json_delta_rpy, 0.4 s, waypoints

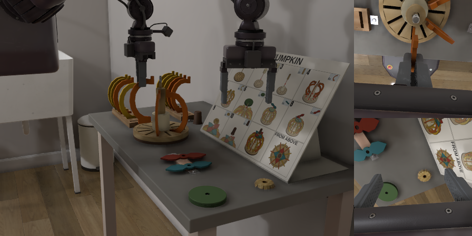R 515 -319 942, 0 1 -100, 93 -38 -1, 95. L 377 7 934, 0 0 -100, -2 -100 0, 5. Base. Camera -16 -1044 1146, 42 87 -28, 90 -44 0

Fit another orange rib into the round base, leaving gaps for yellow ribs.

{"right": {"position": {"x": -0.2, "y": 0.4, "z": 0.2}, "rotation": {"roll": -0.1, "pitch": 0.0, "yaw": 0.0}}, "left": {"position": {"x": -0.1, "y": 0.8, "z": -17.8}, "rotation": {"roll": -0.1, "pitch": -0.2, "yaw": 0.8}, "grip": 0.00}, "base": {"forward": -0.3, "left": -0.8, "turn_left": 0.0}}
